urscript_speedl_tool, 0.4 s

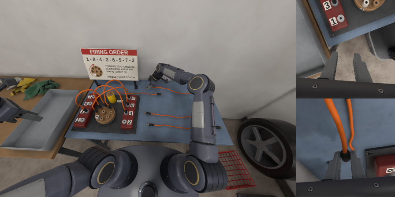R 8 621 596, -41 91 8, -17 1 -99, 16. L -485 388 195, 9 98 18, 88 0 -47, 28. Base. Head 3 53. Camera 700, 0 80 60, 100 0 0

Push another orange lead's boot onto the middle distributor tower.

speedl(in_tool([0.004, 0.043, -0.139, -0.06, 1.12, -0.44]), a=5) # right
rq_move(254) # right
speedl(in_tool([0.000, 0.000, 0.000, 0.00, 0.00, 0.00]), a=5) # left
rq_move(190) # left
set_base([0.000, 0.000, 0.000])
set_head([0.00, 0.00])
